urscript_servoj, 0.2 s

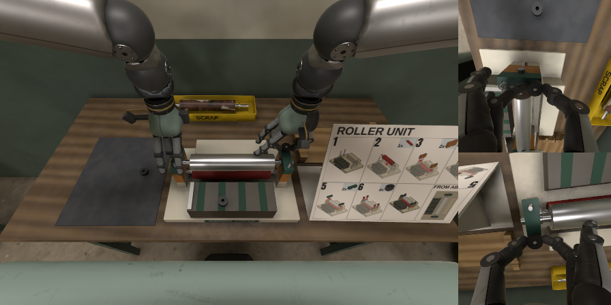R joints 127 35 -120 122 -68 22 86, 443 -163 132, -1 0 -100, 3 100 0, 20, tips 0 -19 144, 23 85 142, 0 19 146, -23 77 145. L joints 129 31 -122 122 -65 22 -5, 445 148 132, 0 1 -100, 100 -3 0, 20, tips 0 20 144, 23 -77 145, 0 -17 146, -23 -78 145. Torso joints 713. Base. Head 0 55. Camera 126 0 558, 57 0 -82, 0 -100 0
servoj([2.2154, 0.6059, -2.0921, 2.1351, -1.1876, 0.3836, 1.4937]) # right
rq_move(214) # right
set_thumb([0.000, -0.019, 0.144]) # right
set_index([0.023, 0.085, 0.142]) # right
set_middle([0.000, 0.019, 0.146]) # right
set_ring([-0.023, 0.077, 0.145]) # right
servoj([2.2467, 0.5432, -2.1272, 2.1323, -1.1279, 0.3899, -0.0888]) # left
rq_move(215) # left
set_thumb([0.000, 0.020, 0.144]) # left
set_index([0.023, -0.077, 0.145]) # left
set_middle([0.000, -0.017, 0.146]) # left
set_ring([-0.023, -0.078, 0.145]) # left
set_torso([0.713])
set_base([0.000, 0.000, 0.0000])
set_head([-0.0002, 0.9590])

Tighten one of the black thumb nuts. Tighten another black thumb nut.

servoj([2.2055, 0.6117, -2.0734, 2.1318, -1.2072, 0.3782, 1.8217]) # right
rq_move(246) # right
set_thumb([0.000, 0.004, 0.134]) # right
set_index([0.023, 0.089, 0.140]) # right
set_middle([0.000, -0.018, 0.126]) # right
servoj([2.2662, 0.5357, -2.1439, 2.1355, -1.1109, 0.3991, -0.4160]) # left
rq_move(246) # left
set_thumb([0.000, -0.003, 0.134]) # left
set_index([0.023, -0.078, 0.145]) # left
set_middle([0.000, 0.017, 0.127]) # left
set_base([0.000, 0.000, 0.0001])
